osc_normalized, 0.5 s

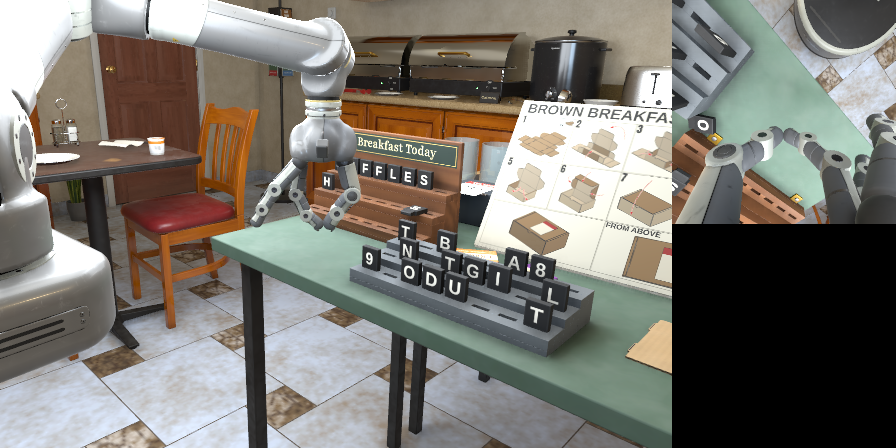R 601 46 71, 0 0 -100, -62 78 0, 0, tips 0 -13 176, 30 111 167, 0 9 178, -30 112 167. Base. Camera -73 -571 340, 72 63 -29, 66 -75 1

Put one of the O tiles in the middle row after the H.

[0.100, -0.103, 0.042, 0.000, 0.000, 0.000, 0.19, 0.000, -0.145, -0.001, 0.000, 0.066, -0.046, 0.000, 0.169, 0.001, 0.000, 0.056, -0.049, 0.000, 0.000, 0.000]
